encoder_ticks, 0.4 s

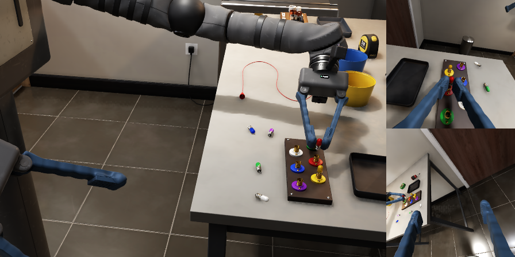R joints -23 58 42 142 96 -82 -115, 438 -369 171, 75 28 -60, 1 -91 -42, 124. L joints 69 17 -53 34 142 -96 125, 714 74 58, 1 -85 -52, -100 -1 1, 8. Camera 624 -707 547, -18 83 -53, 98 22 1
1784,2706,2527,3662,3137,1116,739,124,2835,2242,1441,2438,3658,959,3468,8

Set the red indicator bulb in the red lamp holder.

1784,2706,2527,3662,3137,1116,739,124,2835,2226,1444,2398,3660,946,3443,7
